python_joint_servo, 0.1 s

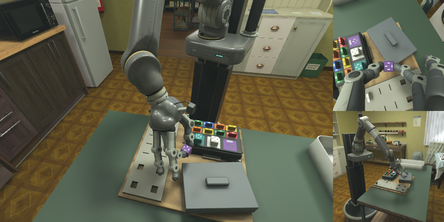R joints 14 42 20 103 18 46 -32, 611 161 143, 1 53 -85, 100 -5 -2, 21, tips 0 -23 175, 30 100 174, 0 22 177, -30 100 174. Torso joints 835. Base. Camera 898 282 580, -61 -41 -68, -54 84 -1
arm.servo_j([0.249, 0.741, 0.352, 1.793, 0.313, 0.802, -0.557])
arm.gripper.move(0.021)
arm.move_thumb(0.000, -0.023, 0.175)
arm.move_index(0.030, 0.100, 0.174)
arm.move_middle(0.000, 0.022, 0.177)
arm.move_ring(-0.030, 0.100, 0.174)
torso.move(0.835)
base.move(0.000, 0.000, 0.000)

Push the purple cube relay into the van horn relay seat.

arm.servo_j([0.226, 0.711, 0.388, 1.868, 0.300, 0.790, -0.588])
arm.gripper.move(0.006)
arm.move_thumb(0.000, -0.002, 0.167)
arm.move_index(0.030, 0.095, 0.176)
arm.move_middle(0.000, -0.010, 0.163)
arm.move_ring(-0.030, 0.095, 0.176)
